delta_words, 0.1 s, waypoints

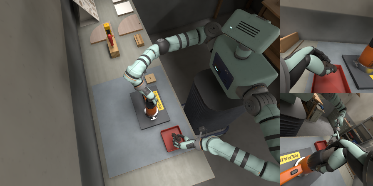R -16 848 404, 1 100 0, 72 -1 -70, 52, tips 13 7 105, 17 72 106, 4 72 106. L 120 944 212, -44 64 63, 82 0 57, 15, tips 13 -24 104, 17 -51 105, 3 -54 106. Base. Camera 1894, -8 88 47, 100 9 0

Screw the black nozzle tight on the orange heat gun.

R right 1 up 1 near 1 ccw 20 tipleft 1 open 1t501500500i501500500m499499500 L right 1 up 1 tipaway 0 close 15t499491497i501501500m501510496 B500500500
